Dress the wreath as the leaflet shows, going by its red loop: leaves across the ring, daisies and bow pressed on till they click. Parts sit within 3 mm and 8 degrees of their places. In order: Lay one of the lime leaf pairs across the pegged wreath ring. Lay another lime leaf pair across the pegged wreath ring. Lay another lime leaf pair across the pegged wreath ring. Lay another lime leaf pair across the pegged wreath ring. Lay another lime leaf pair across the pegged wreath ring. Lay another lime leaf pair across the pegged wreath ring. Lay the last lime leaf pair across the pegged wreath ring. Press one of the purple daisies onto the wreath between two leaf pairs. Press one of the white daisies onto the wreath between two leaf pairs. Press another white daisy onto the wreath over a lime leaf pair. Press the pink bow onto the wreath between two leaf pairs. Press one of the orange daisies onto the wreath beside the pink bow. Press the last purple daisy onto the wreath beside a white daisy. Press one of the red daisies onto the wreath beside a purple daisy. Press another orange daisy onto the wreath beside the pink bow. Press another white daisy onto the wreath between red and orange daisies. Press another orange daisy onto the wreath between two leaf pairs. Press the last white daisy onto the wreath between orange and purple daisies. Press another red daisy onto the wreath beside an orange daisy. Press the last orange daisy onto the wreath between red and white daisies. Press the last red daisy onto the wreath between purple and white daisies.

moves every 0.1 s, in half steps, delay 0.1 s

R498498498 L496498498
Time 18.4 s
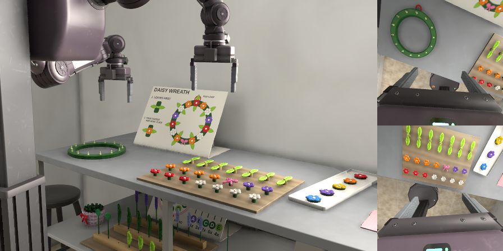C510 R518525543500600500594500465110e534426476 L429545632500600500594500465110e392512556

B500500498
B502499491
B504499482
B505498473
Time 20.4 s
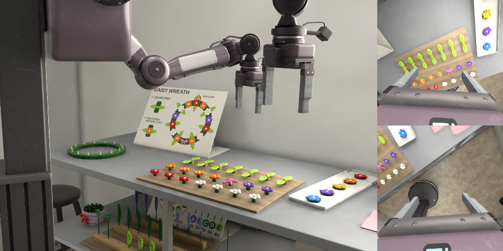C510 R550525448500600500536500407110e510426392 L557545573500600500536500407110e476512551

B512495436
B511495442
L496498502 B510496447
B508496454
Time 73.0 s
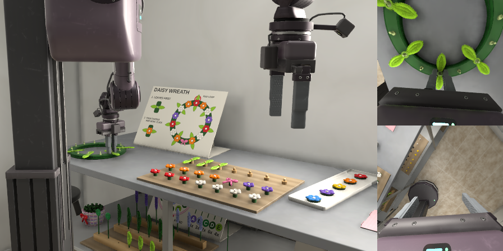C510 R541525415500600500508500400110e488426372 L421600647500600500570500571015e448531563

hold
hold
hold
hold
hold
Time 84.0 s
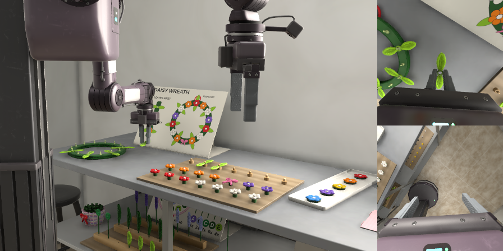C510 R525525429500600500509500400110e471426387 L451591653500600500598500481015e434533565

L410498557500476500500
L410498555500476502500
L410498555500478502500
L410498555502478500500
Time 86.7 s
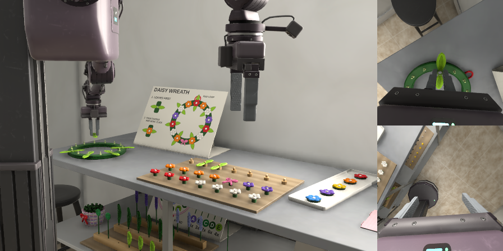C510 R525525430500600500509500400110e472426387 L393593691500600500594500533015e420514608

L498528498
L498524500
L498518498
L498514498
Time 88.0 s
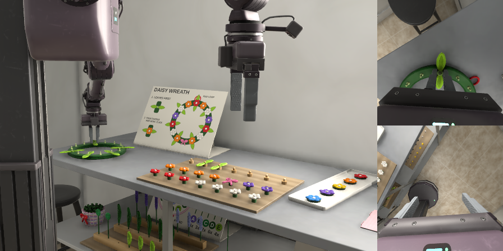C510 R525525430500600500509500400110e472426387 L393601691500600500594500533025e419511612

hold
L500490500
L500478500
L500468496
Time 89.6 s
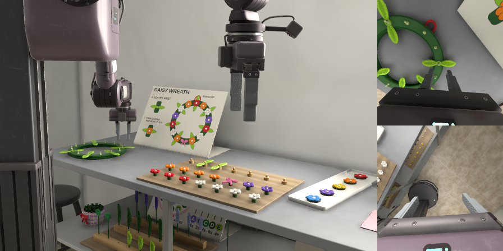C510 R525525429500600500509500400110e471426387 L435591662500600500600500503032e433532572

L590500439498518500500
L590500439500518500500
L590500439500520498500
L590500441500520498500
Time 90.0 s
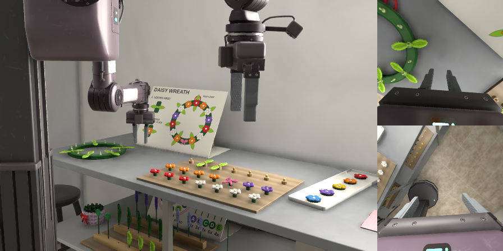C510 R525525429500600500509500400110e471426387 L456591648500600500599501488032e433533561

L590500441498518498500
L590500439498518500500
L590500441500520500500
L590500441500520498500
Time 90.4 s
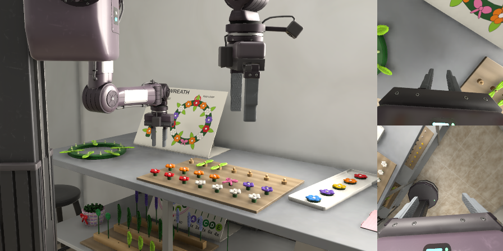C510 R525525429500600500509500400110e471426387 L473591636499600500597501475032e431533558

L590500441498520498500
L590500439498520500500
L590498441500520500500
L590498441500518498500
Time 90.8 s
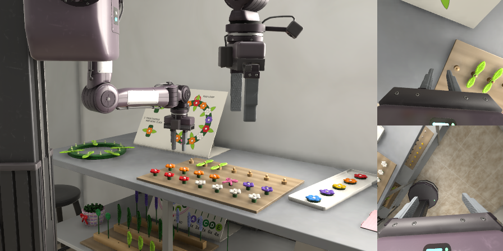C510 R525525429500600500509500400110e471426387 L496591621499600500591501459032e430533560

L592500441500518498500
L592498441500520498500
L590498441498520498500
L582498446498518500500
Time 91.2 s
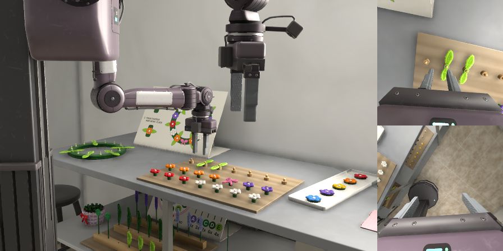C510 R525525429500600500509500400110e471426387 L516591608500600500584500446032e438533563

L565498456500514500500
L547498469500510498500
L529500481498506498500
L514500488498504498500
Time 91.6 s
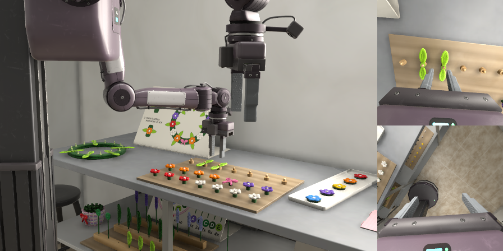C510 R525525429500600500509500400110e471426387 L527591600500600500580501440032e443532565

hold
hold
L498498502500500500500
hold
hold
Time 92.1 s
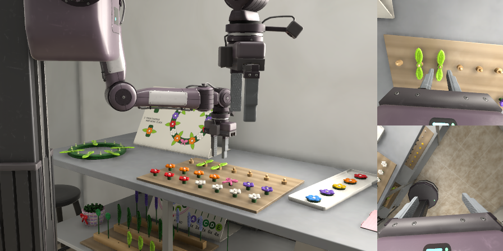C510 R525525429500600500509500400110e471426387 L529591599500600500579500439032e445532565

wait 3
L498500502
hold
L498500502
hold
hold
L498510502
L498520502
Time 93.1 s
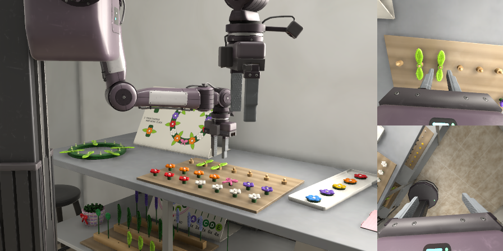C510 R525525429500600500509500400110e471426387 L528592600500600500579500439032e445532565

L498526500
L498528500
L498526502
L500518502
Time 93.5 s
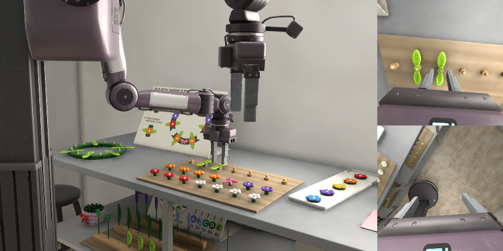C510 R525525429500600500509500400110e471426387 L528597600500600500579500439032e446532564

L500510500
L498506500
hold
hold
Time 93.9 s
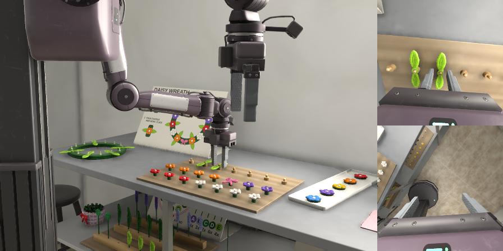C510 R525525429500600500509500400110e471426387 L529600600500600500579500439032e447531564

L498498502500500500478
hold
hold
hold
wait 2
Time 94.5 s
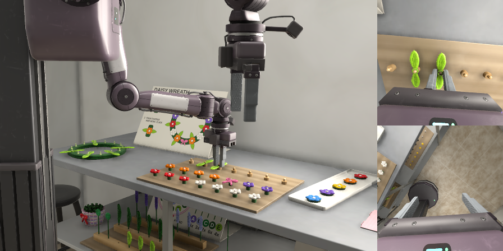C510 R525525429500600500509500400110e471426387 L528600600500600500579500439015e447531564

L498500500500500500493
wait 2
L498486502
L498472502
L496464502
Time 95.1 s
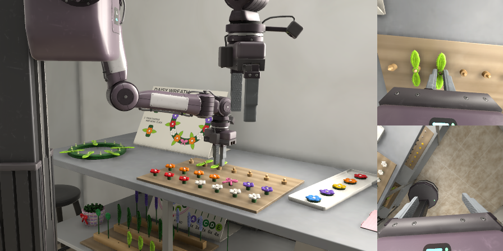C510 R525525429500600500509500400110e471426387 L529597600500600500579500439015e446532564

L490462506
L475472517
L459486531500498500500
L441494546
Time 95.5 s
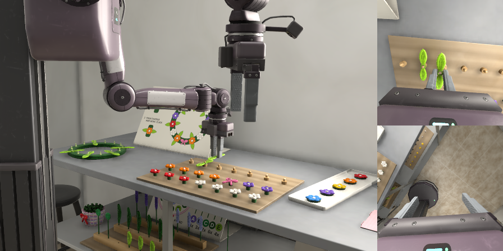C510 R525525429500600500509500400110e471426387 L524591604500600500579500439015e442532565

L422498558
L414500563500498500500
L416500563
L416500565500498500500
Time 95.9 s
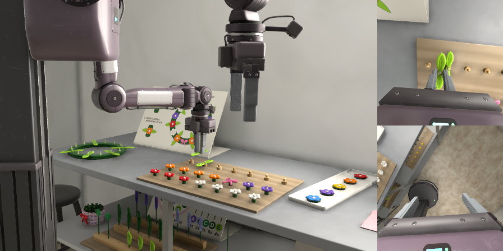C510 R525525429500600500509500400110e471426387 L507591617500600500580500440015e435533562

L416500565500498502500
L416500563
L416500565500498500500
L416500565500496500500
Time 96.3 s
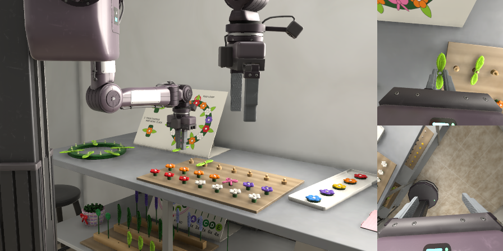C510 R525525429500600500509500400110e471426387 L488591631500600500581500441015e433533560

L416500563
L416498563502498500500
L416498565
L416498565500498500500
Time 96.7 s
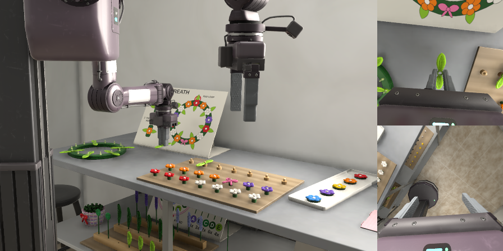C510 R525525429500600500509500400110e471426387 L470591646500600500582500443015e434533563

L416500563
L416500563500498502500
L416498563502496502500
L414498563
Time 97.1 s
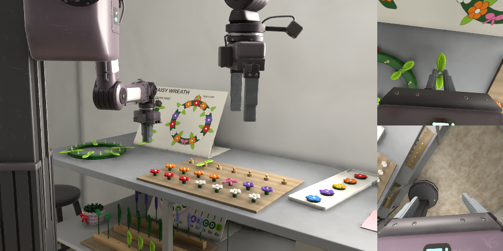C510 R525525429500600500509500400110e471426387 L454591658500600499583500444015e435532569

L414498563500498500500
L416498563500498500500
L416498563
L416500563502498500500
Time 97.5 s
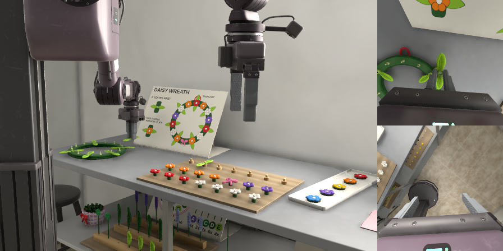C510 R525525430500600500509500400110e471426387 L434591674500600499584500445015e433529585

L418498562
L430498552500498500500
L445496540
L463496525502498502500
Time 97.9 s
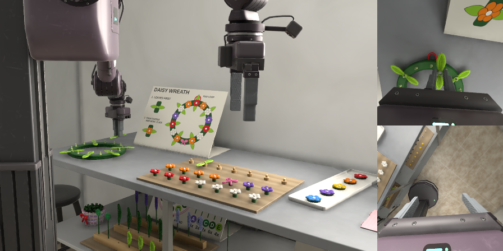C510 R525525430500600500509500400110e471426387 L420591685501600499584499446015e429524595

L478498513
L490500504
hold
L498498498
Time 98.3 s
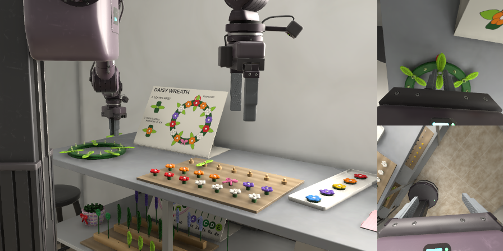C510 R525525430500600500509500400110e472426387 L416591688500600500585500447015e426521600

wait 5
L498498498
hold
hold
L498508498
L500518498
L500526498
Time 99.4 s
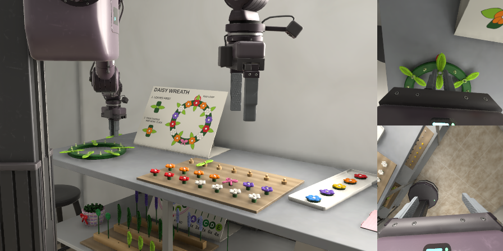C510 R525525430500600500509500400110e471426387 L416593688500600500585500447015e426521600

L498528500
L498524498
L498518498500502500500
L498514498
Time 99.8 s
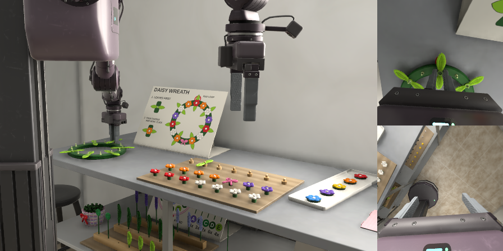C510 R525525430500600500509500400110e471426387 L416599688500600500585500447015e426520602

L498510500
hold
hold
hold
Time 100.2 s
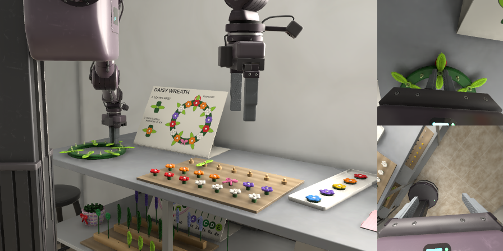C510 R525525430500600500509500400110e471426387 L416600688500600500584500446015e426519603

L500500496500500500515
L500500498500500500510
L498498498
hold
hold
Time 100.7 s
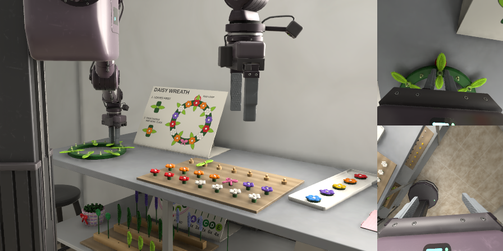C510 R525525430500600500509500400110e471426387 L416600688500600500584500446028e426520602

hold
hold
hold
L500492500
L500480500
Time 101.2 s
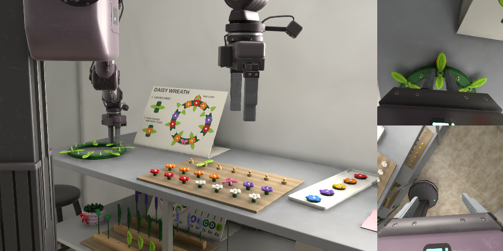C510 R525525430500600500509500400110e471426387 L416600688500600500584500446025e426520602

L500468496
L502460494
L514462486500500498507
L529474475
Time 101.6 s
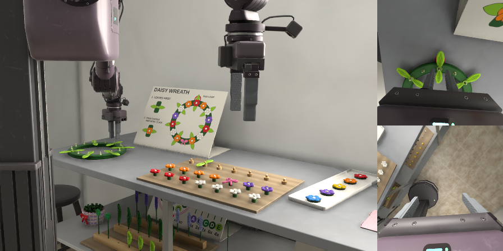C510 R525525430500600500509500400110e471426387 L418593687500600500584500446025e427522599

L549486459500502500500
L572494444
L584498433500502500500
L586498431
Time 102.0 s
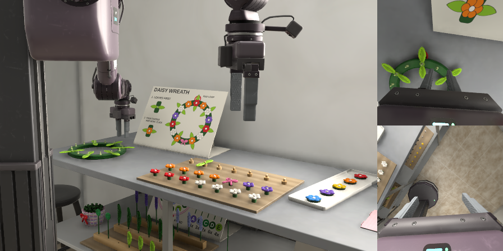C510 R525525430500600500509500400110e472426387 L432591676500600500584500445032e432528585

L586500431500502500500
L586500431
L584500433498504498500
L586500433
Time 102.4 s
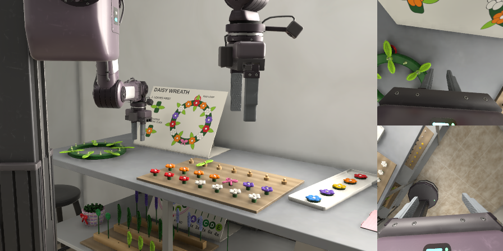C510 R525525429500600500509500400110e471426387 L451591660500600500583500444032e435532572

L586500431
L586500431500502500500
L584500433
L584500433500502500500
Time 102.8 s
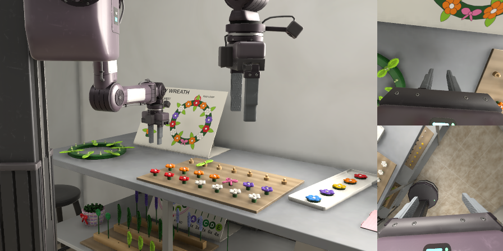C510 R525525429500600500509500400110e471426387 L468591647500600500582501443032e434533564

L584500433498504498500
L586500433498504498500
L586500433
L586500433500502500500
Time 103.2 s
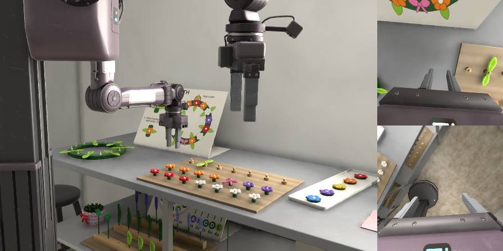C510 R525525429500600500509500400110e471426387 L488591632500600500581500441032e432533560

L586498435
L584498435500502498500
L576500438500504498500
L564500450
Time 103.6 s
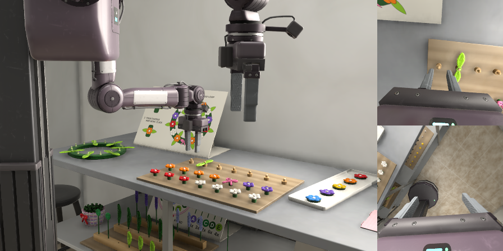C510 R525525429500600500509500400110e471426387 L506591617500600500580500440032e434533562

L547498465
L529498477
L512498488
hold
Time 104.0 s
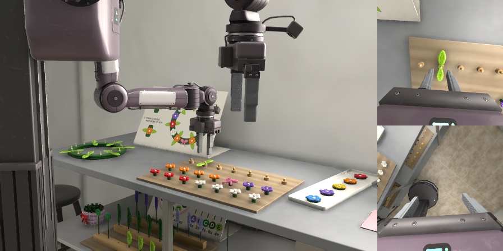C510 R525525429500600500509500400110e471426387 L516591609500600501579500439032e437533564

L500500500
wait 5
L498500502
hold
L498498502
L498498502
hold
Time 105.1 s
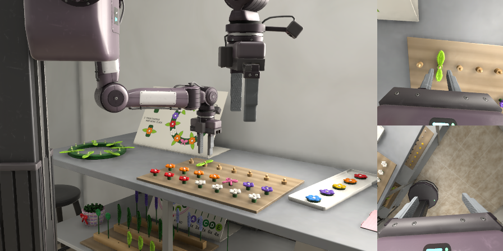C510 R525525429500600500509500400110e471426387 L516591609500600500579500439032e438533563

L498502502
L498510502
L498520502498502500500
L498528502
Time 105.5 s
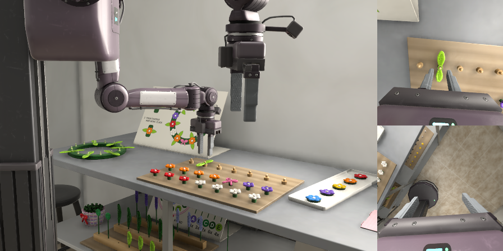C510 R525525429500600500509500400110e471426387 L516592610500600500579500439032e438533563

L498530500500500500500
L498524500
L498518500
L498512502
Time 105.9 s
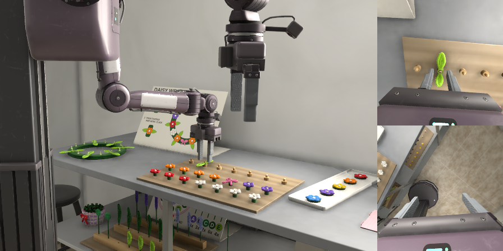C510 R525525429500600500509500400110e471426387 L516598610500600500579500439032e439532563

L500506502
hold
L498500500
L498500500500500500478
